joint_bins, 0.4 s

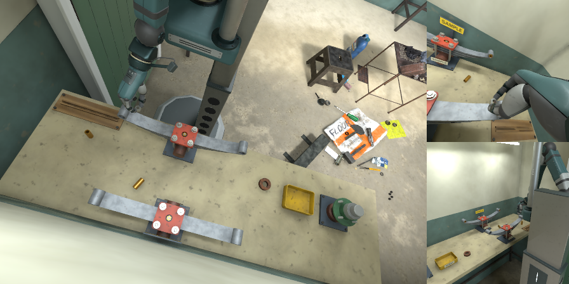R joints -75 29 140 -27 14, 143 415 221, -14 7 -99, 44 90 0, 4, tips 15 33 124, 15 61 125, 6 45 65. Torso joints 824. Base. Camera -61 741 866, -9 -41 -91, -95 -24 21

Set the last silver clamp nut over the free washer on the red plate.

85 147 139 97 127 0 128 128 128 128 128 128 128 128 128 128 128 128 128
